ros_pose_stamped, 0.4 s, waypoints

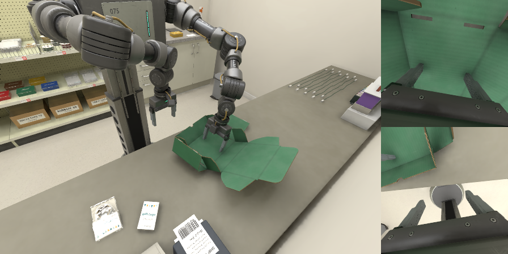R 371 -40 129, 0 -2 -100, -2 -100 2, 98. L 565 103 17, 0 -22 -98, 100 -2 0, 99. Camera 883 -397 630, -52 54 -66, 69 72 4
right_pose: {position: {x: 0.3707, y: -0.0398, z: 0.1290}, orientation: {x: 1.000, y: -0.012, z: 0.000, w: 0.009}}
right_gripper: {position: 0.0980}
left_pose: {position: {x: 0.5650, y: 0.1029, z: 0.0169}, orientation: {x: 0.711, y: 0.695, z: -0.079, w: 0.077}}
left_gripper: {position: 0.0992}

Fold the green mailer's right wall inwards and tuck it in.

right_pose: {position: {x: 0.3720, y: -0.0399, z: 0.1286}, orientation: {x: 1.000, y: -0.012, z: -0.001, w: 0.008}}
left_pose: {position: {x: 0.5520, y: 0.0565, z: 0.0097}, orientation: {x: 0.710, y: 0.695, z: -0.079, w: 0.083}}
left_gripper: {position: 0.0994}
